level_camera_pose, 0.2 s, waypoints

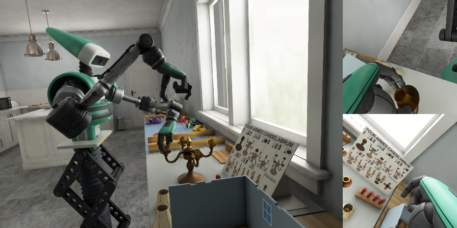R 13 75 799, -1 100 0, 98 1 21, 40, tips 15 9 117, 15 85 118, 6 43 74, -10 40 66, -22 39 59. L -57 342 1081, 0 100 0, 48 0 88, 35, tips 15 -22 124, 24 -72 126, 6 -72 125, -10 -41 64, -22 -39 59. Base. Camera 538, -1 16 99, 100 8 0
R503519450499600500598501521040t500500500i500500500m500500500r500500500l500500500 L486585520500600500548500588035t500500500i500500500m500500500r500500500l500500500 B500500500

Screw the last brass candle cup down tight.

R503519450499600500598501521041i500499500m500501500 L485585520500600500509500600035m500501500r500500501l501500500
